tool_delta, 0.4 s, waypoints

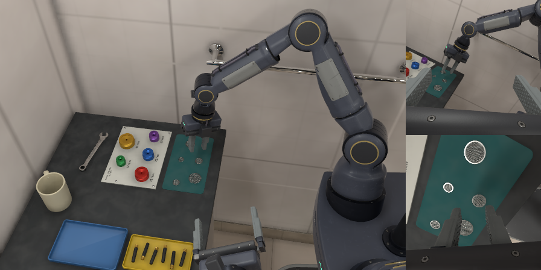R -25 1010 854, -13 99 -12, 92 16 35, 31. L 42 773 453, -4 7 100, 95 -30 6, 110. Camera 1076, -1 75 67, 100 1 0

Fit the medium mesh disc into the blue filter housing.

R500508553481506484500 L500500500500500500500
